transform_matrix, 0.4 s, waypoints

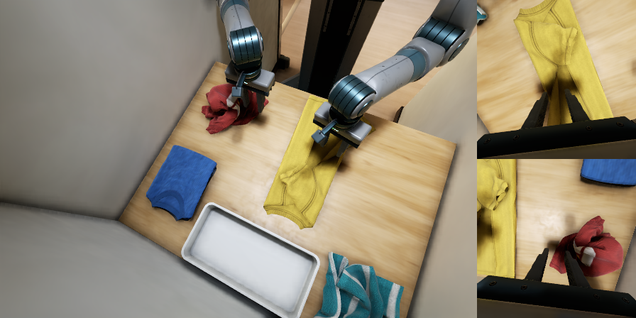R 392 -196 97, 0 1 -100, -15 -99 -1, 41. L 463 72 78, 2 8 -100, -38 -92 -8, 44. Camera 789 -23 812, -27 -21 -94, -31 94 -12
right matrix: 0.988 -0.152 -0.001 0.392 -0.152 -0.988 0.007 -0.196 -0.002 -0.007 -1.000 0.097; gripper: 0.041
left matrix: 0.923 -0.384 0.017 0.463 -0.384 -0.920 0.076 0.072 -0.013 -0.077 -0.997 0.078; gripper: 0.044

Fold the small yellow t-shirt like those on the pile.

right matrix: 0.988 -0.152 -0.001 0.392 -0.152 -0.988 0.006 -0.195 -0.002 -0.006 -1.000 0.097
left matrix: 0.989 -0.151 -0.001 0.328 -0.151 -0.989 0.002 0.179 -0.001 -0.002 -1.000 0.072
